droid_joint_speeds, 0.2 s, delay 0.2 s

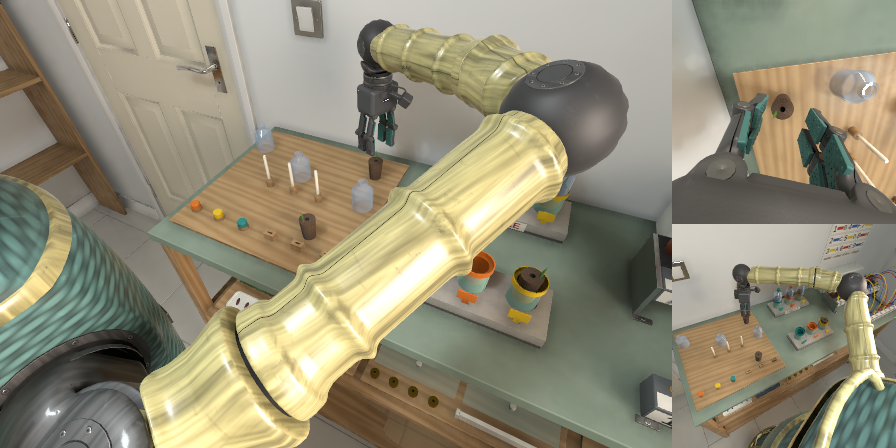R joints 111 24 70 87 110 81 -16, 812 -19 122, 0 -1 -100, -96 28 0, 52. Torso joints 561. Camera 120 -429 627, 56 45 -70, 59 -81 -5

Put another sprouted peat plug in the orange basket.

[0.00, 0.00, 0.00, 0.00, 0.00, 0.00, 0.00, 0.54, 0.000]
